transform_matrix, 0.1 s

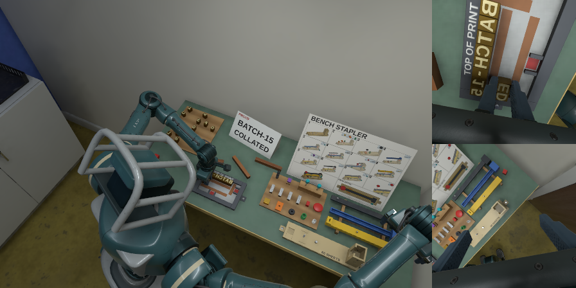R 530 -517 384, 29 -5 -96, -20 -98 -1, 110. L 364 122 33, 0 0 -100, -92 -40 0, 21. Base. Camera -37 -395 1203, 38 45 -81, 76 -65 1
right matrix: 0.937 -0.200 0.286 0.530 -0.193 -0.980 -0.053 -0.517 0.291 -0.005 -0.957 0.384; gripper: 0.110
left matrix: 0.401 -0.916 0.003 0.364 -0.916 -0.401 -0.004 0.122 0.005 -0.001 -1.000 0.033; gripper: 0.021
base: 0.000 0.000 0.000

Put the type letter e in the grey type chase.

right matrix: 0.937 -0.200 0.286 0.531 -0.193 -0.980 -0.053 -0.517 0.291 -0.005 -0.957 0.384
left matrix: 0.401 -0.916 0.002 0.364 -0.916 -0.401 -0.004 0.122 0.005 0.000 -1.000 0.032; gripper: 0.031
